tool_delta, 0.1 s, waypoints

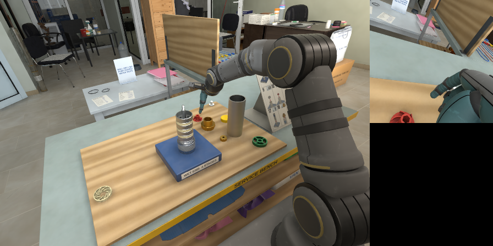R 39 412 736, -29 96 3, 11 0 99, 43, tips 12 1 104, 12 77 105, 6 36 62. Base. Camera 1273, -4 56 83, 100 7 0

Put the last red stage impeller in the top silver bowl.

R500500506501501499495t500506500i500494500m500501499 B500500500
